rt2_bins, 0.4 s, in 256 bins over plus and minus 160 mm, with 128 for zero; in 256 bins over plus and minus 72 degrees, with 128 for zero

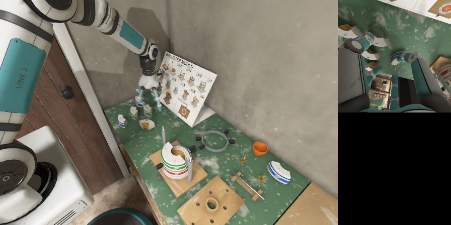R 594 203 144, -8 4 -100, -74 -67 4, 134, tips 0 -80 146, 21 -7 147, 60 83 140, -25 35 146, -41 -14 147. Base. Camera 207 -376 645, 50 56 -66, 71 -70 -6

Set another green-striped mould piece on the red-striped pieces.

0 151 176 82 128 129 138 39 128 128 128 128 128 128 128 128 128 128 128 128 128 128 128 128 128 128
